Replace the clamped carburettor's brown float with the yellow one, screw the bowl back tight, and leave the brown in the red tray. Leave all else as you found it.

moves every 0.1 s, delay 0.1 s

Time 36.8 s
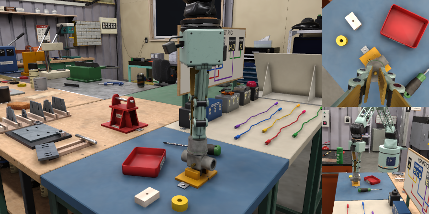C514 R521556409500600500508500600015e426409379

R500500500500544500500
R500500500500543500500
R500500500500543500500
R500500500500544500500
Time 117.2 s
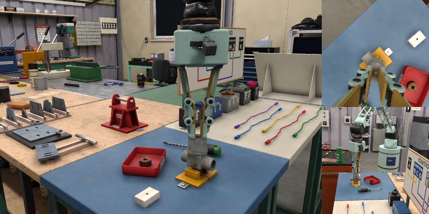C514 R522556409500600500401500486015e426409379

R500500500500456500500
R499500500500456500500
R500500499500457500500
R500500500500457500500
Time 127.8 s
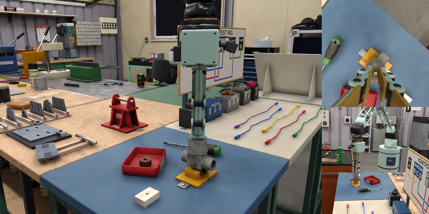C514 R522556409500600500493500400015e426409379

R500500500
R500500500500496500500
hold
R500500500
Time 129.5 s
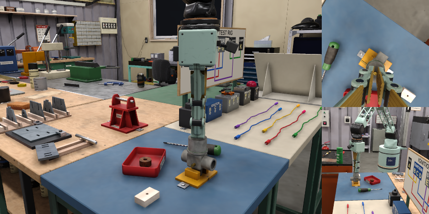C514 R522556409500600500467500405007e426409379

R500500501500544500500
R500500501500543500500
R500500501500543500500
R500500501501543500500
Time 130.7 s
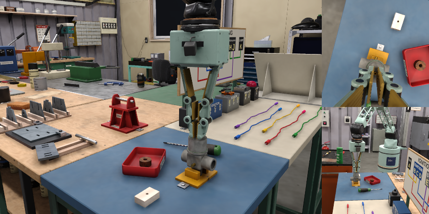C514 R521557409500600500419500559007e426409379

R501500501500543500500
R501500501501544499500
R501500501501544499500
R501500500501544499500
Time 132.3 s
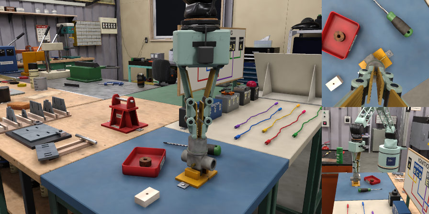C514 R521557409500600500600500501007e426409380

R500500499500543500500
R500500500500543500500
R500500500500543500500
R500500500500543500500
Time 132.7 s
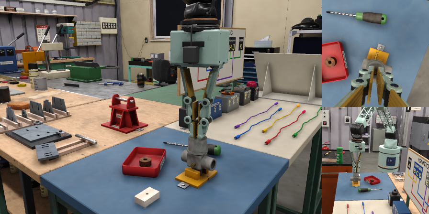C514 R521557409500600500582500443007e426409380

R500500500500539500500
R500500500500523500500
R500500500500508500500
hold
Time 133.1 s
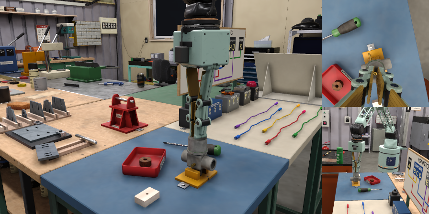C514 R522557409500600500544500410007e426409380

hold
R500500500500499500513
hold
hold
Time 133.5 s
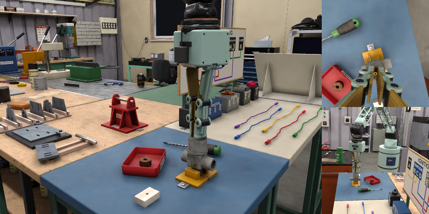C514 R522557409500600500544500410012e426409380

hold
hold
hold
R500494500500495500500
R500488501501489500540
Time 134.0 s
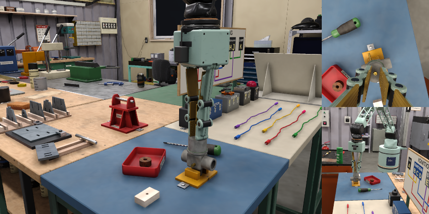C514 R522556409500600500546500411020e426409379

R502485504501477501540
R503489507501467502540
R504495510501461502540
R504497510502459501500
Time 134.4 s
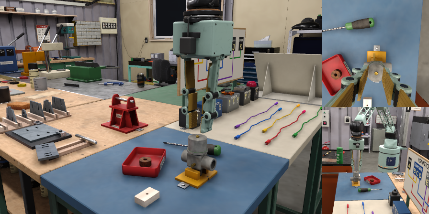C514 R522551411498600501578502438049e426409380

R505498510503460501500
R504499510503460501500
R504499510503460501500
R504500510503460501500
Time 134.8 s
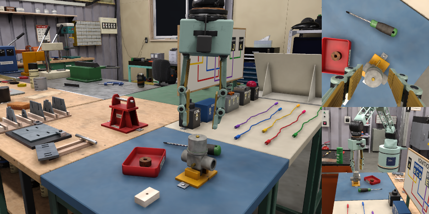C514 R524551415496600503599505484062e427412381

R505501510503461500500
R504501511504461500500
R504500511504460500500
R505502511504460500500
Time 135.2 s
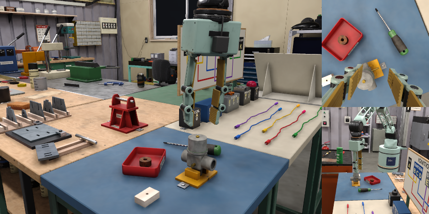C514 R526550420493600504589504546062e430417383

R504503511505460500500
R504503510505460500500
R504502510505460499500
R505503511506460499500
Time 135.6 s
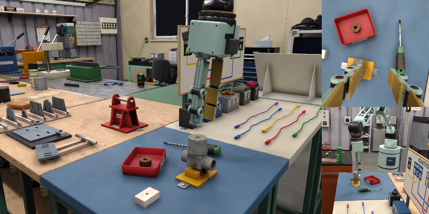C514 R528552424490599505550500587062e433422385

R504503510506461499500
R504503510506461499500
R504504510506461499500
R504504510506460499500
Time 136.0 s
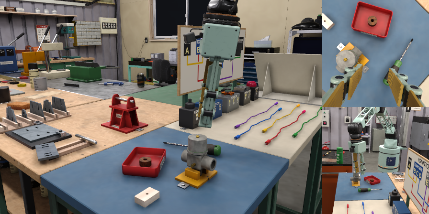C514 R529553428488599507495492600062e435427387

R504505509507460499500
R504503510507461498500
R505504509507461498500
R504505510507461498500
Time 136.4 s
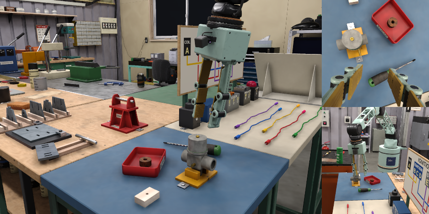C514 R531554432485599508448485584062e437431388

R504505509508461498500
R504505509508461498500
R504505509508461498500
R504505510509461497500
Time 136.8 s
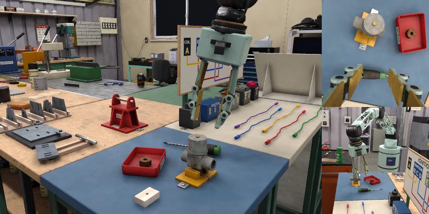C514 R533556436483598510411480541062e440438390

R504506509509461497500
R504506509509461497500
R503506509509462497500
R503507508510462497500
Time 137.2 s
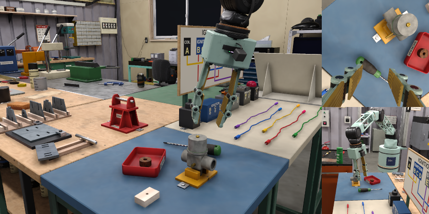C514 R534558439480597511403482486062e443445391

R503507508510461497500
R504509508510461497500
R503511508510461497500
R503513507510464497500
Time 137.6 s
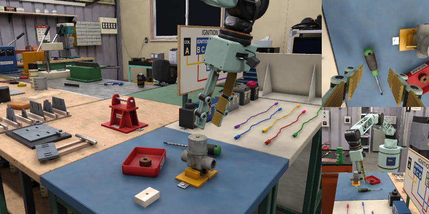C514 R536562443477597513430493429062e446455393

R502516505507475497500
R501517503504487498500
R500511501
hold
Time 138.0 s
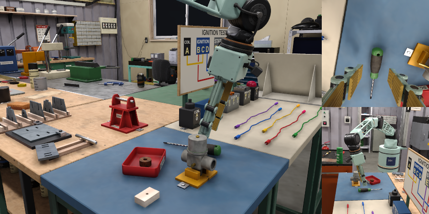C514 R536567444476596514449500414062e447460394

hold
hold
R499511500
R498522501
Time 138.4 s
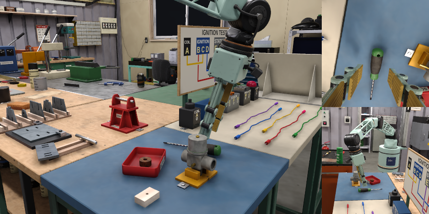C514 R536568444477596514449500414062e447460394

R498532501
R499531501
R500525500
R500517500
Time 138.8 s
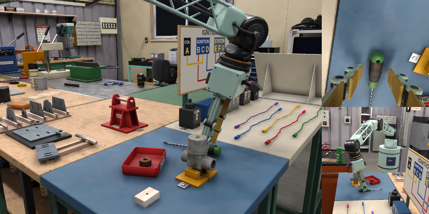C514 R535580445476596514449500414062e449465394

R500507500
hold
hold
R500499500500500500460
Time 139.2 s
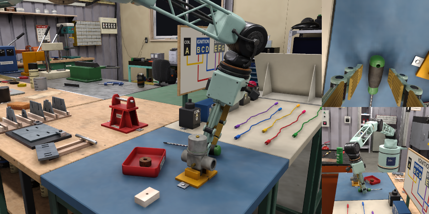C514 R535583445476596514449500414062e449467395

R500500500500500500460
R500500500500500500460
hold
R500500500500500500460
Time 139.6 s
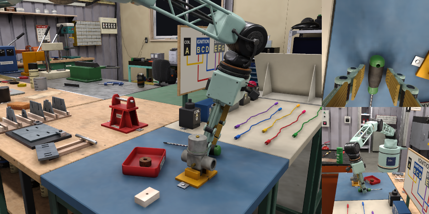C514 R535583445476596514449500414045e449467395

R500500500500500500462
hold
hold
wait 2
R500494500
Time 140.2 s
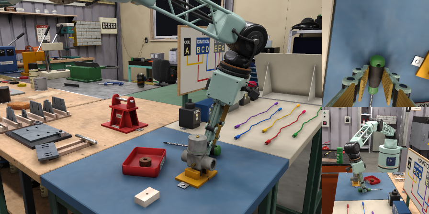C514 R535583445476596514449500414032e449467395

R500486499499500500500
R500475494496501498500
R500468489491503497500
R499460482485506494500
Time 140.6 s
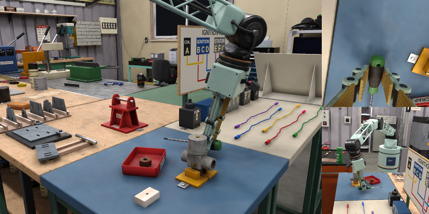C514 R535574442479597510447497415032e447459395

R499455477480508492500
R498449474477508490500
R497448473475509489500
R495447475474510487500
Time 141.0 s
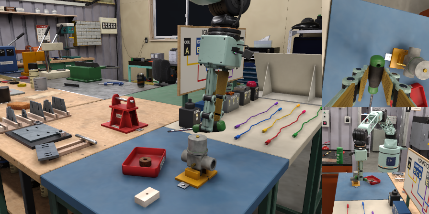C514 R535558434490599489438485423032e440445398

R493447476473510485500
R491446478472510484500
R489447479471511482500
R486448481469511479500
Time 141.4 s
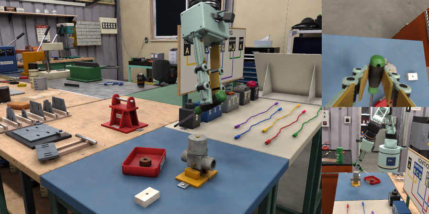C514 R532537424506590457423477440032e428428406

R482450483468511476500
R480457487469510474500
R480464489470509474500
R483475489473507477500
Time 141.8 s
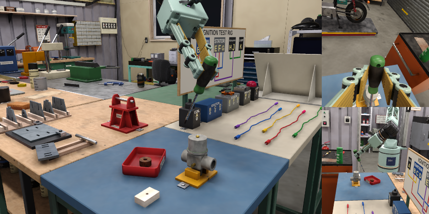C514 R525518417524562425409487460032e416420418

R487486490478506481500
R492499490486504488500
R497508493492502494500
R500512496
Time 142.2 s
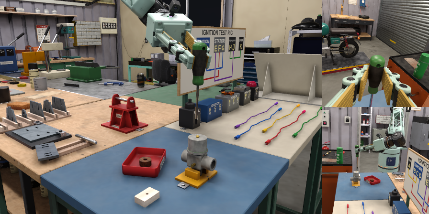C514 R520513413531535411406499467032e412424426

R501512499
R500507500
hold
hold
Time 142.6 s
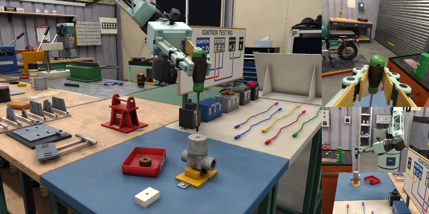C514 R520517413530533411405499468032e414428427

hold
R501504500
R501508500
R501510500
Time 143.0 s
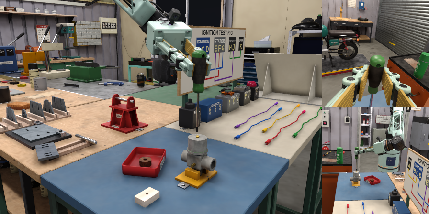C514 R520519413530533411405499468032e415428428

R500508500500500499500
R500506500
R500504500
hold
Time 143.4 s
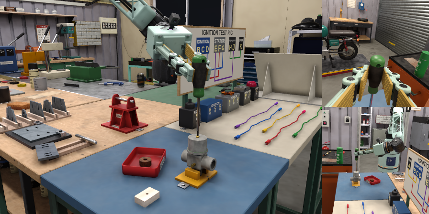C514 R520521413531533411405500468032e415430428

hold
hold
R502503500500505500500
R503503500500511500500
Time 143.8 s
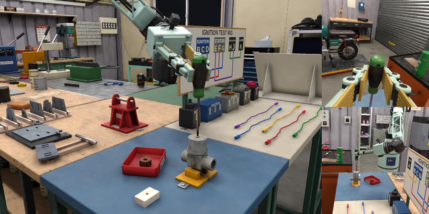C514 R520521413530533410405500468032e415430428

R504503501500517500500
R503503500500518499500
R503503500500516499500
R502503499499512498500
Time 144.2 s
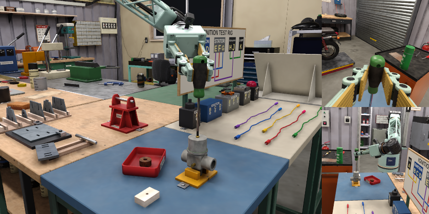C514 R521521413506534406400499493032e424447429

R501503499499506498500
hold
hold
hold
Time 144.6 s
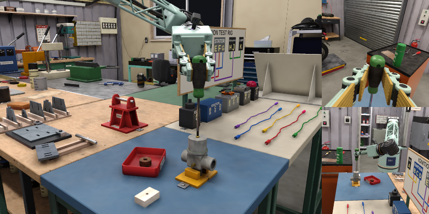C514 R521521413499533406400500501032e429460429

R501502499500496500500
R500501499500492500500
R499501500499493499500
hold
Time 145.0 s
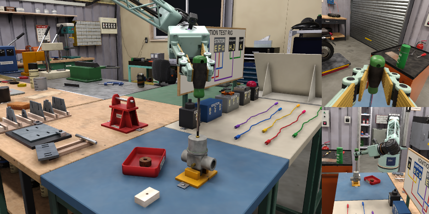C514 R521521413507533406400500492032e425450429

hold
R500501499
hold
R500498500
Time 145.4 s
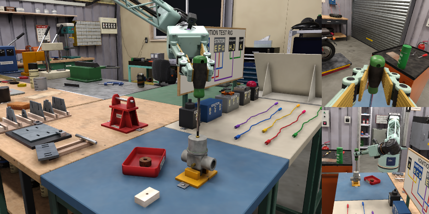C514 R521521413506533406400500494032e426452429

R500495500500499500500
R500494499501495500500
R498496499501489499500
R497498500500483499500
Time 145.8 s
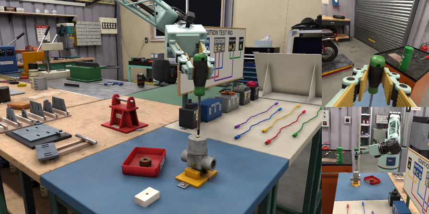C514 R521519412513532406401500487032e423444429

R496498501501481500500
R496498501502480501500
R496499500503480502500
R497499499503480502500
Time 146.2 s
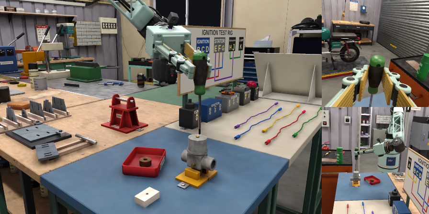C514 R520519413536531412407500462032e414429428

R497499499502481501500
R497499499502481501500
R497499499501481501500
R497499498501481502500
